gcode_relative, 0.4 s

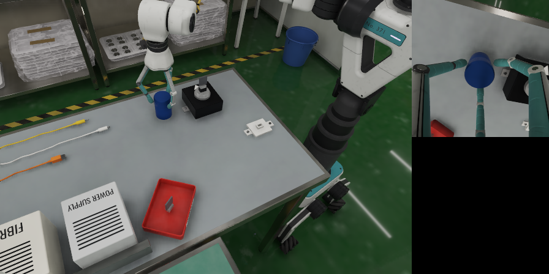R 592 -358 71, 0 0 -100, -91 42 0, 62, tips 0 -38 200, 32 19 200, -32 18 200. Base. Camera 900 269 729, -40 -49 -78, -81 58 5

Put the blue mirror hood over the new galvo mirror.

G91 G1 X0.0 Y0.0 Z0.0 A0.0 B0.0 C0.0 S38.3
M100 (thumb) 0.0 16.4 -3.7
M100 (index) -19.2 -11.1 -4.7
M100 (middle) 18.4 -10.4 -4.7
